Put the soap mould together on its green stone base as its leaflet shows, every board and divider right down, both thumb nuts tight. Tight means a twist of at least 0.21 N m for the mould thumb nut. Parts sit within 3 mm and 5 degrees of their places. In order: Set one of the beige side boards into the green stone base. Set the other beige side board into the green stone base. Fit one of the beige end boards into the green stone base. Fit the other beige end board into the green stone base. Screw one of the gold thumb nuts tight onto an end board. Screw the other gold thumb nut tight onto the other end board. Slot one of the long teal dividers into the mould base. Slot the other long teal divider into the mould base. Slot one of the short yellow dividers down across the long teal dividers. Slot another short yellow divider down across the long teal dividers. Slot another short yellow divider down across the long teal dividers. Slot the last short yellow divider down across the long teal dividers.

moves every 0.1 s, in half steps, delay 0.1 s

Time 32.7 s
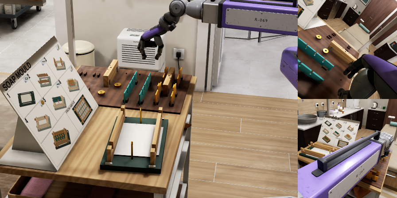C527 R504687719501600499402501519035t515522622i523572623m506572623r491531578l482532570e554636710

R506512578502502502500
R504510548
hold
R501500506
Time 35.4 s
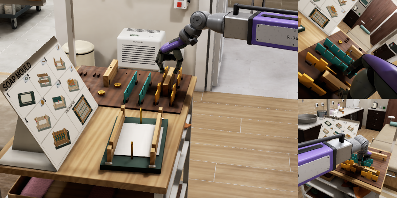C527 R521689685500600500402500520035t515522622i523572623m506572623r491531578l482532570e570638670

hold
hold
hold
hold
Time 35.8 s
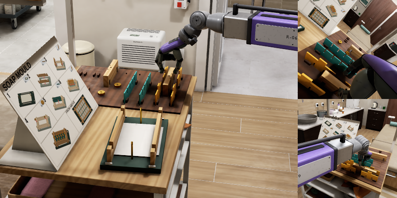C527 R521689685500600500402500520035t515522622i523572623m506572623r491531578l482532570e570638670

R500514500
R500528498
R500542498
R500544500
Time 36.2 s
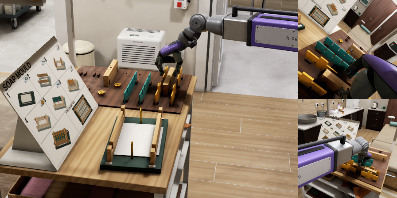C527 R520694684500600500402500520035t515522622i523572623m506572623r491531578l482532570e570642670

R502540500
R502528500
R502516500
hold
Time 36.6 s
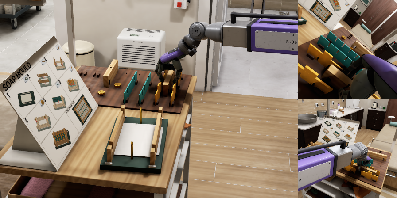C527 R520700684500600500402500520035t515522622i523572623m506572623r491531578l482532570e570647670

hold
hold
Rt501507500i498497500m498496500
Rt501509500i499497500m498497501
Rt501509500m498497501
